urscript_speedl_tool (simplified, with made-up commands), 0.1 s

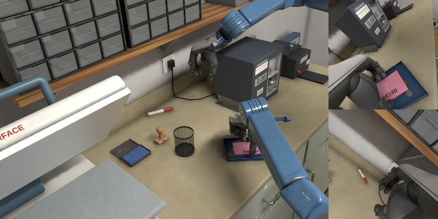R 113 628 1224, -3 100 6, -70 -6 71, 44, tips 21 34 177, 34 99 178, 9 100 178, -14 57 94, -31 56 85. L 266 836 982, 1 100 -1, -3 -1 -100, 71, tips 21 -21 176, 33 -113 178, 9 -113 178, -14 -58 91, -31 -56 82. Camera 861, -5 54 84, 100 9 0

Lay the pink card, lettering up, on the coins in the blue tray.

right: speedl(in_tool([0.000, 0.000, 0.000, 0.00, 0.00, 0.00]), a=5)
right: rq_move(172)
right: set_thumb([0.000, 0.000, 0.000])
right: set_index([0.000, 0.000, 0.000])
right: set_middle([0.000, 0.000, 0.000])
right: set_ring([0.000, 0.000, 0.000])
right: set_little([0.000, 0.000, 0.000])
left: speedl(in_tool([0.000, 0.000, 0.000, 0.00, 0.00, 0.00]), a=5)
left: rq_move(127)
left: set_thumb([0.000, 0.000, 0.000])
left: set_index([0.000, 0.000, 0.000])
left: set_middle([0.000, 0.000, 0.000])
left: set_ring([0.000, 0.011, 0.014])
left: set_little([0.000, 0.000, 0.000])
